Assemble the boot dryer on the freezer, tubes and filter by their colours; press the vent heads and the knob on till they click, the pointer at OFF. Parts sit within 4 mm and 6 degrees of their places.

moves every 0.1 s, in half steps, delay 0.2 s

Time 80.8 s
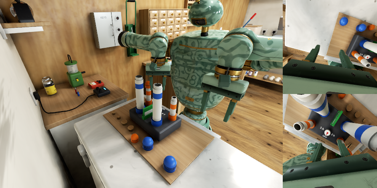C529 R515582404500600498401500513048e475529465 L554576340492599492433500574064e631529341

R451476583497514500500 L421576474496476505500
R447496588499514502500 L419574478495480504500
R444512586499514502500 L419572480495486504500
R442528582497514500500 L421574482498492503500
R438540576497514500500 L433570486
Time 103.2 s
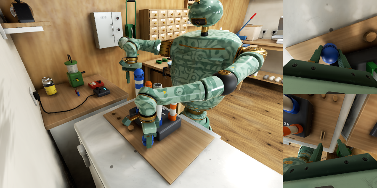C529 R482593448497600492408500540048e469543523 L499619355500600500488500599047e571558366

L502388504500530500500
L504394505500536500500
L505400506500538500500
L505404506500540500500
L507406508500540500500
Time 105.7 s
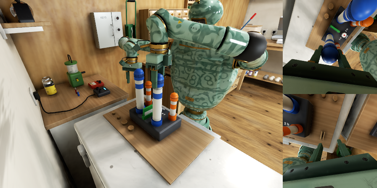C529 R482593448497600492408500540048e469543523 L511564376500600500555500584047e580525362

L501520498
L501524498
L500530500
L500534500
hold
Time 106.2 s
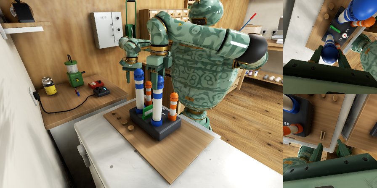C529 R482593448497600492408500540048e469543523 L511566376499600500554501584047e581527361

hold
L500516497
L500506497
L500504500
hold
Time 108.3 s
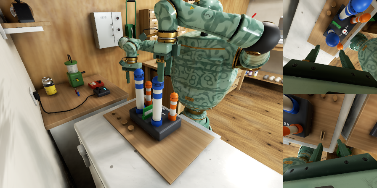C529 R482593448497600492408500540048e469543523 L519554370498600500548501588064e589519358

L573520432504468505500e587526453
L561518438503480502500
L547514453
L525508474
hold
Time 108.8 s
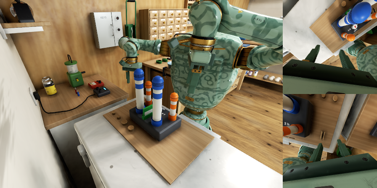C529 R482593448497600492408500540048e469542523 L537558354491600502523500597064e611524345

hold
hold
hold
hold
hold
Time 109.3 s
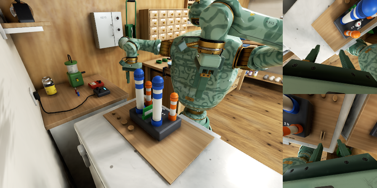C529 R482593448497600492408500540048e469542523 L540559350492600502523500597064e615525344

hold
hold
hold
hold
hold
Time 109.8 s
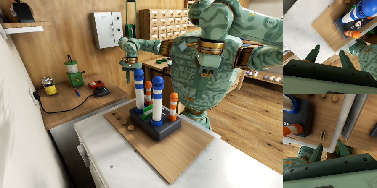C529 R482593448497600492408500540048e469542523 L541559350492600502523500597064e614525344

hold
hold
hold
hold
hold
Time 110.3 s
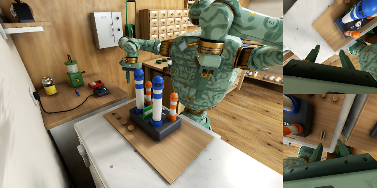C529 R482593448497600492408500540048e469542523 L541559350492600502523500597064e614525344

done
